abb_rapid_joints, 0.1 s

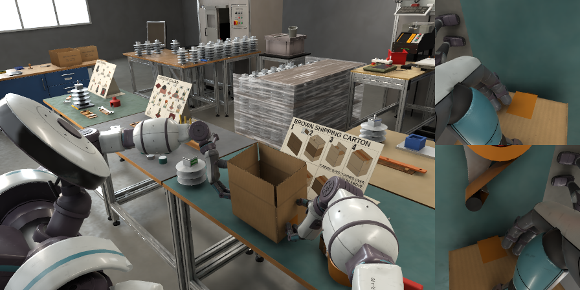R joints 127 54 -92 98 122 -61 165, 797 -122 114, 39 87 -30, -50 -7 -86, 61, tips 22 17 153, 34 98 155, 10 98 154. L joints 120 56 -83 97 119 -68 164, 797 153 117, 38 -87 -31, 50 -9 86, 60, tips 22 -18 153, 30 -98 155, 6 -98 155. Torso joints 290. Base. Camera 26 -706 796, 57 72 -41, 77 -64 -5
T_ROB_R: MoveAbsJ [126.8,53.9,-92.4,97.9,122.3,-61.1,164.6], vmax, fine, tool0;
T_ROB_R: g_MoveTo 60.6;
T_ROB_R: Set_thumb [21.6,17.1,153.3];
T_ROB_R: Set_index [34.1,97.8,154.6];
T_ROB_R: Set_middle [9.5,98.2,154.5];
T_ROB_L: MoveAbsJ [120.2,55.6,-82.6,96.6,118.9,-67.8,163.9], vmax, fine, tool0;
T_ROB_L: g_MoveTo 60.0;
T_ROB_L: Set_thumb [21.7,-17.7,152.8];
T_ROB_L: Set_index [30.1,-97.9,154.7];
T_ROB_L: Set_middle [5.9,-98.4,154.8];
Set_torso [289.9];
Set_base [0.0,0.0,0.0];

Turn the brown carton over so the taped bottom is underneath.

T_ROB_R: MoveAbsJ [125.4,51.9,-93.0,95.0,124.3,-64.0,166.1], vmax, fine, tool0;
T_ROB_R: g_MoveTo 60.2;
T_ROB_R: Set_thumb [21.0,16.5,153.3];
T_ROB_R: Set_index [34.4,97.6,154.7];
T_ROB_R: Set_middle [9.1,96.9,154.5];
T_ROB_L: MoveAbsJ [119.1,53.6,-83.5,93.6,120.7,-70.9,165.6], vmax, fine, tool0;
T_ROB_L: g_MoveTo 60.2;
T_ROB_L: Set_thumb [20.4,-17.0,153.6];
T_ROB_L: Set_index [30.4,-97.7,154.8];
T_ROB_L: Set_middle [5.8,-98.1,154.9];
Set_base [0.0,-0.1,0.0];
